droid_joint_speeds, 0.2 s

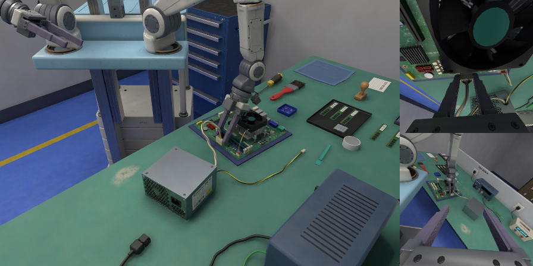R joints 14 -2 144 71 72 22, 548 -28 1214, 18 88 -44, 95 -4 30, 80. L joints 59 50 122 57 32 -166, 532 394 884, 29 -37 -88, 79 62 0, 29. Torso joints 797. Camera 1314 335 1491, -80 -2 -60, -2 100 -1

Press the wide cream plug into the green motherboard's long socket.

[0.00, 0.00, 0.00, 0.00, 0.00, 0.00, 0.00, -0.09, -0.02, 0.04, 0.02, -0.15, 0.06, 1.00, 0.000]
